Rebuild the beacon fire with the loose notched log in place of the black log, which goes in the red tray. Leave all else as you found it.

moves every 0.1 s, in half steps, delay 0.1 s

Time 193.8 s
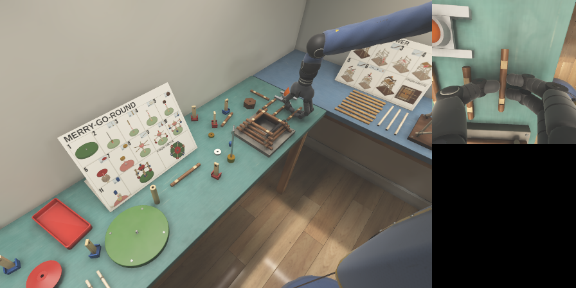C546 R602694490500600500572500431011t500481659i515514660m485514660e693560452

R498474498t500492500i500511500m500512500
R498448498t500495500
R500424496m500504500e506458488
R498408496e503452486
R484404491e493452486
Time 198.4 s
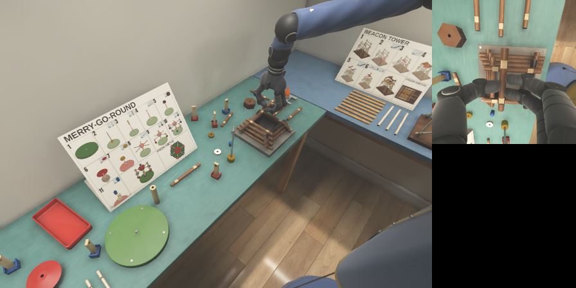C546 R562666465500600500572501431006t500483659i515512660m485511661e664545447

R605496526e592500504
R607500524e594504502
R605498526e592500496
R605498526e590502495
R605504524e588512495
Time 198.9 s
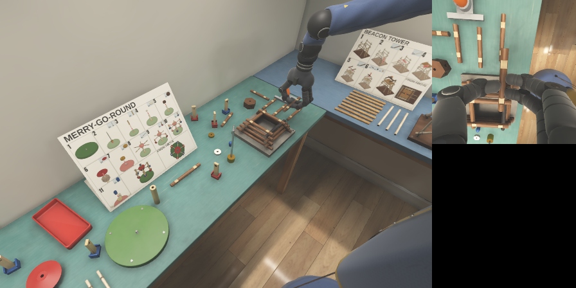C546 R591666472499600500572501431006t500483659i515512660m485511661e691542447

R599518522e582518495
R573552517e552532502
R544580510e521550513
R520594503e501556518
R504586500
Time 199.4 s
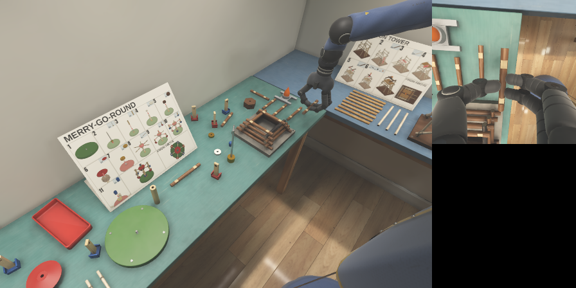C546 R614677478500600500573500431006t500483659i515512660m485511661e709549447

R500568498
R498544496
R500518496
R500504496
R498496498
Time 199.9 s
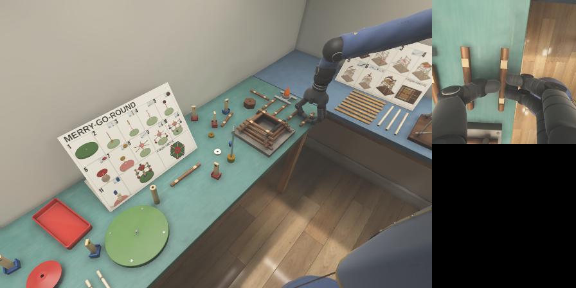C546 R615694478500600500572500431006t500483659i515512660m485511661e707558450

hold
hold
hold
R500498498t500503499i500498499m500497499
Rt500500499i500499500m500499500
Rt500498500i500502500m500502500
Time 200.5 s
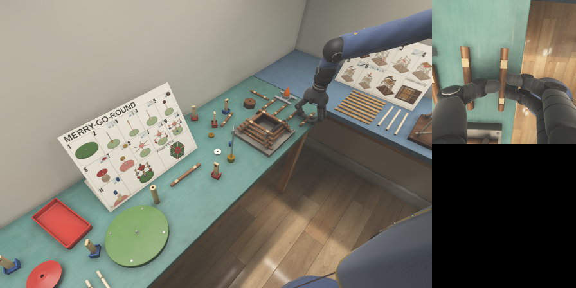C546 R615694478500600500572500431006t500482659i515512660m485511661e707558450

R498498498t500497500i500503500m500503500
Rt500496500i500505500m500505500
R498494498t500490500i500513500m500513500
R500474498t500492500m500512499
R500450498t500495500
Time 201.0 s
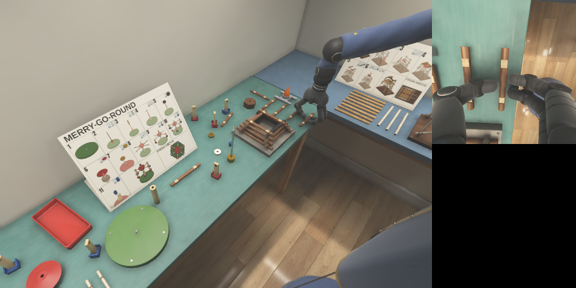C546 R614692478500600500572500431026t500473659i515522660m485522661e708558449

R500426496e510460488
R498412496500502500500e507452484
R484406493500512500500e497456486
R465414487498528498500e482468493
R439438480498550498500e456486504
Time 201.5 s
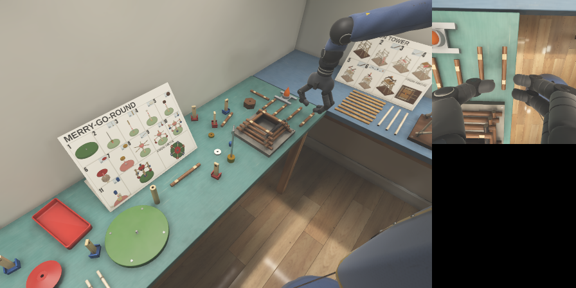C546 R611670477499600500565501424031t500472659i515526660m485526660e708546446

R421466475500570498500e438504512
R415486471500582498500e433512515
R417494471500584500500e435520515
R421498473500584500500e437526514
R421498473500584500500e435528515
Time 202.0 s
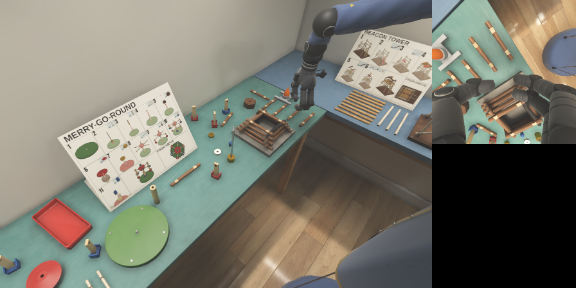C546 R589666470500600500496500400031t500472659i515526660m485526660e691548449

R417498471500584500500e430528513
R415502469500582500500e424526509
R419514471500568502500e424506499
R429526475500552502500e430504497
R457532484500528500500
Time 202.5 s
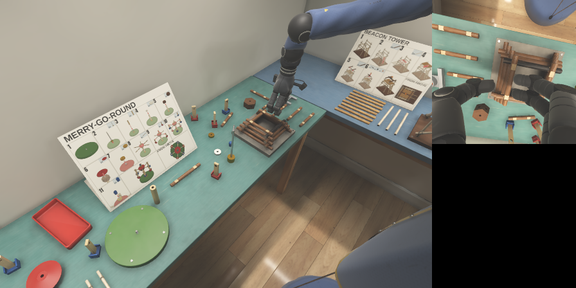C546 R568669464500600500434500424031t500472659i515526660m485526660e670551450

R484534493
R500520500
R502506498502500502500
hold
hold
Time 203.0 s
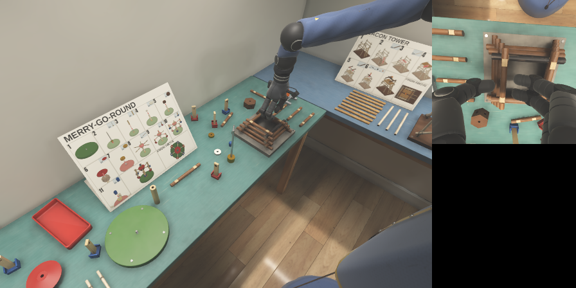C546 R566675463500600500431500427031t500472659i515526660m485526660e668554451

hold
hold
hold
R498510500t500507500i500495500m500495500
R496522502
R496518500i500495500m500495500
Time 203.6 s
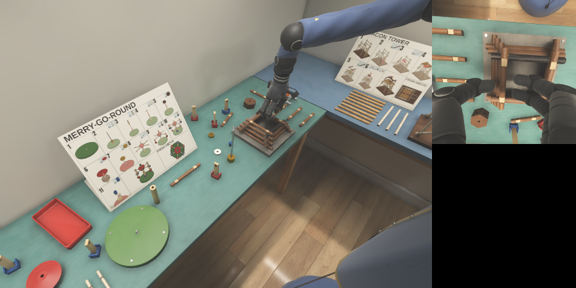C546 R566676463500600500431500427026t500475659i515524660m485524660e668556451

Rt500503500i500495500m500495500
Ri500495500m500495500
Rt500502499i500495500m500495500
Rt500503499i500495500m500495500
Rt500504500i500495500m500495500
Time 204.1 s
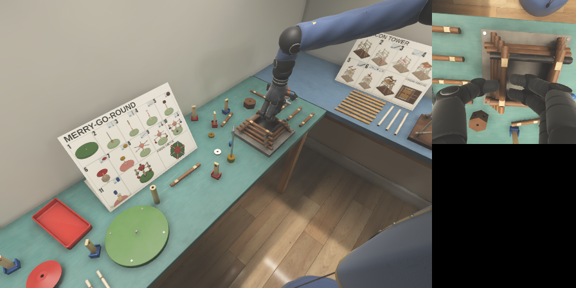C546 R565678463500600500431500427013t500480659i515516660m485516660e667557451

Rt500504500i500495500m500495500
Rt500504500i500495500m500495500
Rt500499500i500499500m500499500
Rt500502498i500498498m500499498
Rt500504497i500497498m500497498
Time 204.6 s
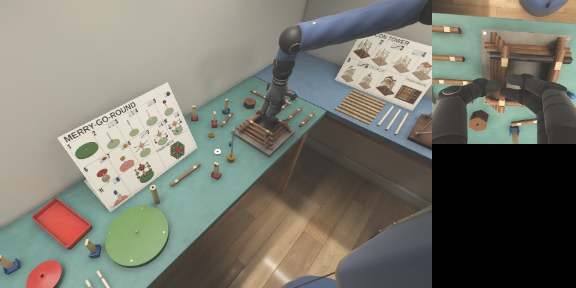C546 R565678463500600500431500427007t500483659i515512661m485512661e667557451

Rt500506497i500496498m500496498
R500488498i500496498m500496498
R500476498t500506497i500495498m500495498
R502458500
R510448504e507450486
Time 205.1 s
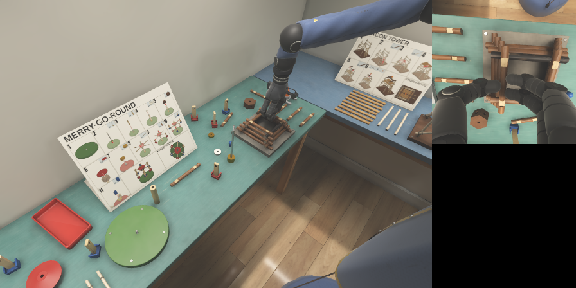C546 R566673464500600500431500427006t500483659i515512660m485512660e668554451

R539452521e527438483
R567464537e556460490
R584482547e574488499
R588494549e574500501
R590498551e574506501
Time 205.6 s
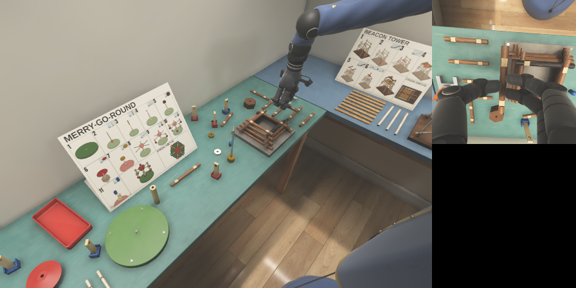C546 R584666474500600500431500427006t500483659i515512660m485512660e684544448

R590496549e572504497
R590496551e570504495
R588500549e564508496
R582522545e556524502
R569546537e550546508
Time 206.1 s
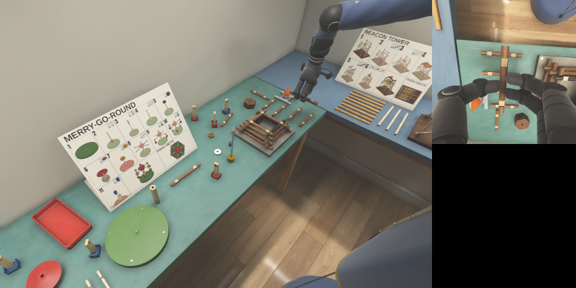C546 R608668487499600500431500427006t500483659i515512660m485512660e703546447

R543570522
R518580509
R502568500
R498546498
R500522496
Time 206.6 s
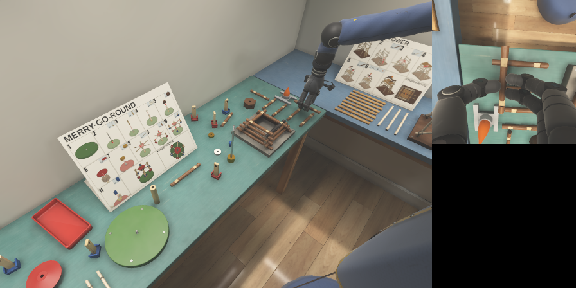C546 R614685491500600500431500427006t500483659i515512660m485512660e706557450

hold
hold
hold
R498498498
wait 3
R498506498
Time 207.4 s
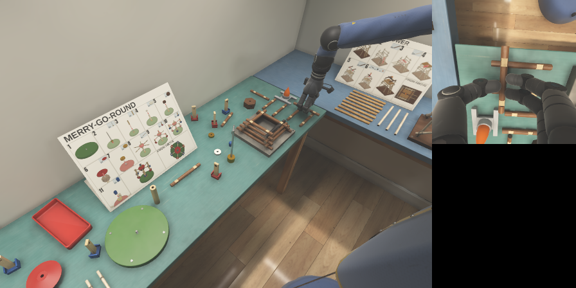C546 R614688491500600500431500427006t500483659i515512660m485512660e706559450

R498516498500498500500
R498518498
R498510498
R500502498e494504502
R500498498e496498500
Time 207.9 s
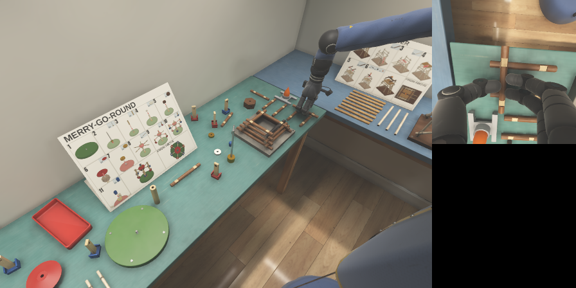C546 R614691491500600500432500427006t500483659i515512660m485512660e705561451

hold
R500498496
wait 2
R498498498t500505498i500496498m500497499
Rt500502499i500499499m500499499
Rt500499500i500501500m500501500
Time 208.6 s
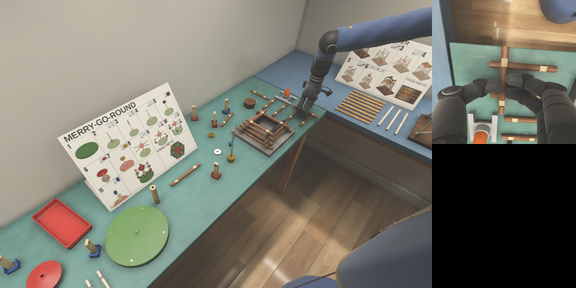C546 R614692491500600500432500427006t500483659i515512661m485512660e705561451

Rt500497500i500502500m500502500
R500498498t500496500i500504500m500504500
R500494498t500495500i500505500m500505500
R500472498t500490501i500512500m500512500
R498444496t500493500
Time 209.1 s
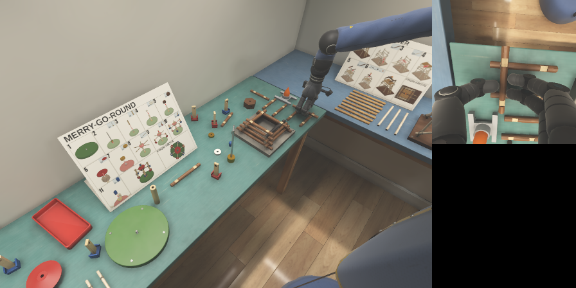C546 R614690491500600500432500427019t500477659i515518660m485518660e706560451

R498416496
R492402492t500499499e501452486
R469408477e482452489
R442428460e462464495
R424458447e444482502
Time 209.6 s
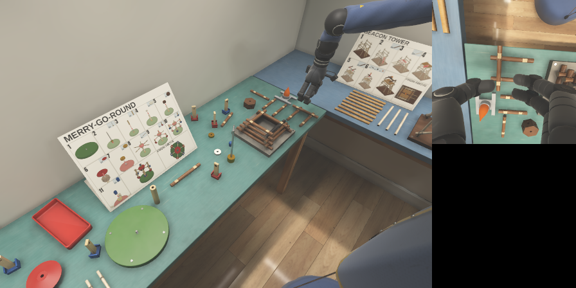C546 R610669488499600501432500427031t500472659i515526661m485526660e706549447

R414484439e434494507
R409496435e428502509
R409496435e428502507
R411498435e426504505
R411498433e424504503
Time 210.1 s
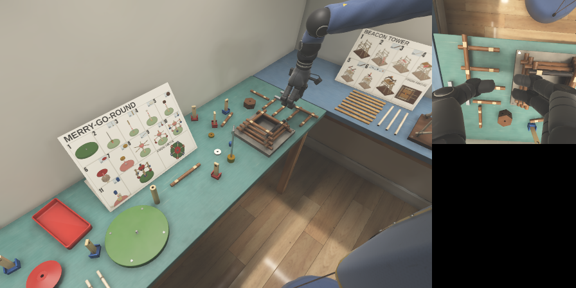C546 R586666472500600500432501427031t500472659i515526661m485526660e689546448

R409496433
R409498435
R409498435
R411500435500502500500e418508493
R418510439e420510491
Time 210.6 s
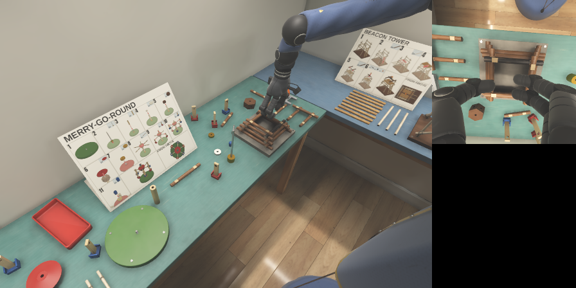C546 R562666455500600500432501427031t500472659i515526661m485526660e667547448

R428522447e430522495
R457534468e456530502
R483538487e482532507
R498526496e498522506
hold
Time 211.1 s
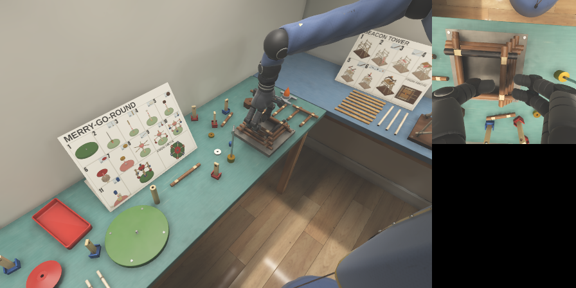C546 R549674446501600500431501428031t500472659i515526661m485526660e651551447

hold
hold
hold
hold
R500512498t500506500i500495500m500495500
R500522498t500507500
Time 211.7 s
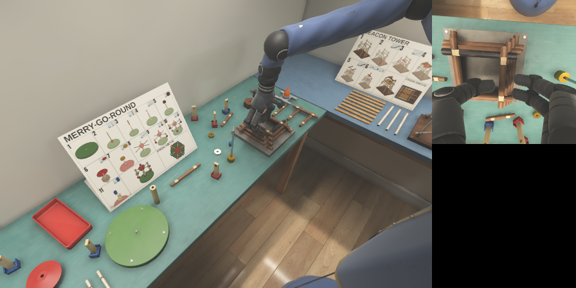C546 R549674446500600500431500427031t500472659i515526661m485526660e651552447

R500518498i500494500m500495500
Rt500503500i500494500m500495500
Rt500502500i500494500m500495500
Rt500502500i500494500m500495500
Rt500503500i500494500m500495500
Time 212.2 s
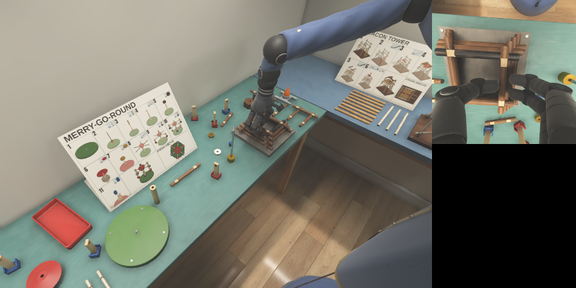C546 R549678446500600500431500427015t500480659i515517661m485518660e650554448

Rt500504500i500494500m500495500
Rt500504500i500494500m500495500
Rt500504500i500494500m500495500
Rt500499500i500499499m500495500
Rt500501499i500497498m500499499
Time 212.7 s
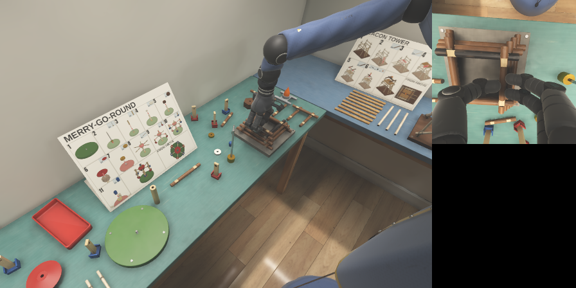C546 R549678446500600500431500427006t500483660i515511662m485512661e650554448

Rt500504497i500496497m500498498
R500498498t500507496i500495497m500497497
R500488498
R500476498t500507496
R504458502
R512448508m500496498
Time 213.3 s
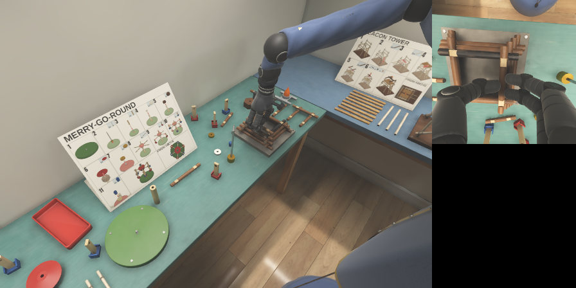C546 R549675446500600500431500427006t500482659i515511661m485511660e652552447

R541454524e548470500
R572468541e574480507
R590482553e588492511
R592494555e588498509
R592498557e586502507
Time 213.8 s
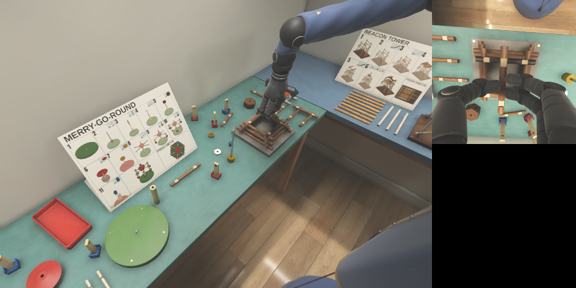C546 R566666456500600500431500427006t500482659i515511661m485511660e672546448

R592498555e584502505
R592496555500498500500e582502501
R592500555e580506499
R588520553500500498500e570518501
R574542545e552530506
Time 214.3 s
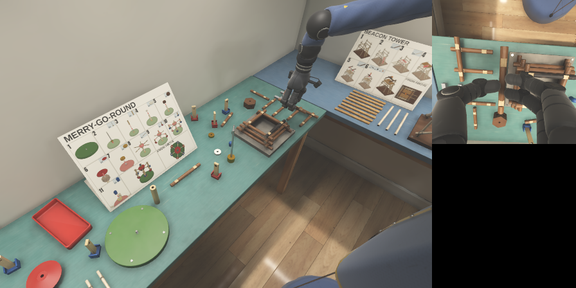C546 R592667472499600500432499427006t500482659i515511661m485511660e694547448

R547568528e528544511
R520582509e507554516
R506576500e495548514
R500552498e494534510
R498524496e498520506
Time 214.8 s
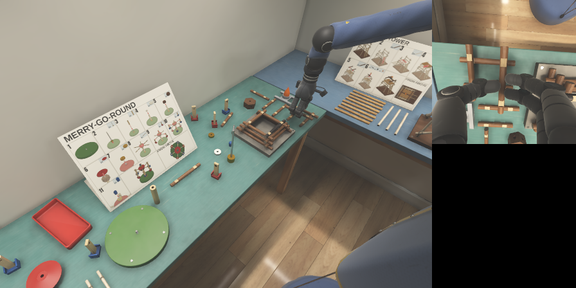C546 R601685477500600499432500427006t500482659i515511661m485511660e698557451

Re500508502
hold
hold
hold
hold
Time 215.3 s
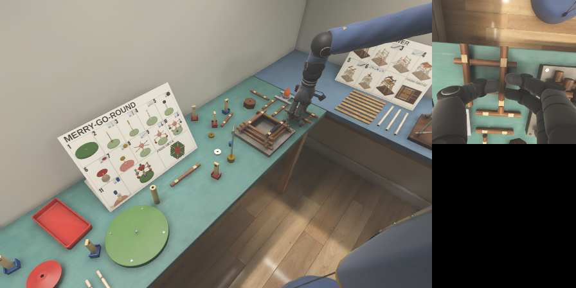C546 R601688477500600500432500427006t500482659i515511661m485511660e697559451

R498506498
R498512496500498500500
R498512496
R500506496
R500502498
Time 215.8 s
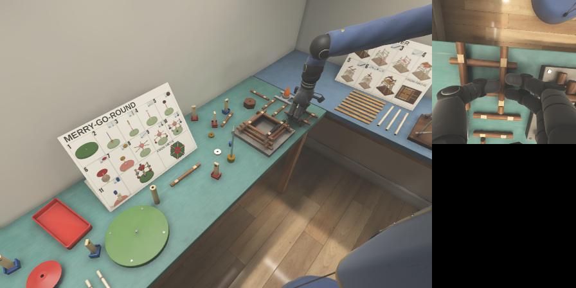C546 R601691477500600500432500426006t500482659i515511661m485511660e697560452

R500500498
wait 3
Rt500504498i500498499m500498499
R498498498t500501500i500499500m500499500
Rt500498500i500502500m500502500
R500498498t500497500i500503500m500503500
Rt500495500i500505500m500505500
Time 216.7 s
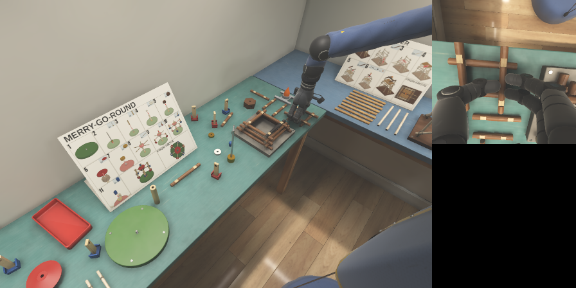C546 R601691477500600500432500426007t500482659i515511661m485511660e696561452

R500494498t500492500i500511500m500510500
R498472498t500491500i500513499m500512500
R498446496t500495500
R498420496t500499500e510458488
R494406490500496500500t500501499i500502500e503446484
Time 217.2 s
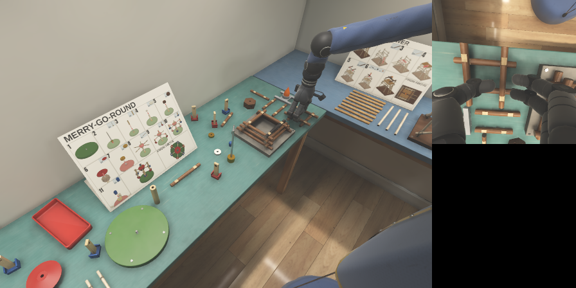C546 R601684477500600500432500426031t500472659i515525660m485525660e698555450

R473410473500470500500
R452428456500442498500
R440458444500424498500
R436484438500414500500e442472494
R438496440500410500500e438472492
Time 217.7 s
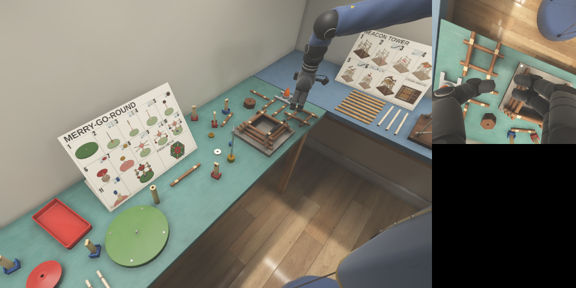C546 R590666467500600500472500404031t500473658i515526660m485526660e689542447

R440496440500408500500e436472490
R438498438500410500500
R438502438500414500500
R440518440498422500500
R448536448498436500500e438508498
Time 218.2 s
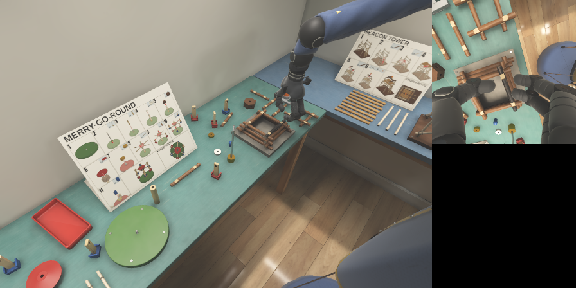C546 R573667451500600500554500416031t500473658i515526660m485526660e670536444

R467544467500462502500
R487540486
R500522496
R502506498
R500498496500500500500
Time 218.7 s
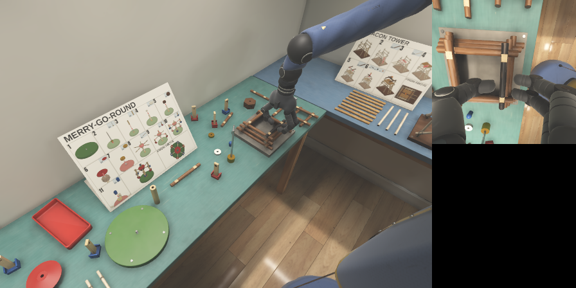C546 R567677446500600500572500431031t500473658i515526660m485526660e664540445

R498498496
hold
hold
hold
R500510498t500505500i500495500m500495500
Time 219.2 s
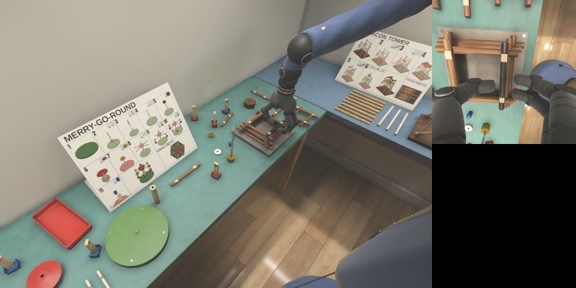C546 R567677446500600500572500431031t500473658i515526660m485526660e664540445

R500520500
R500516500t500505500i500495500m500495500
R498504498i500495500m500495500
Rt500502500i500495500m500495500
Rt500502500i500495500m500495500
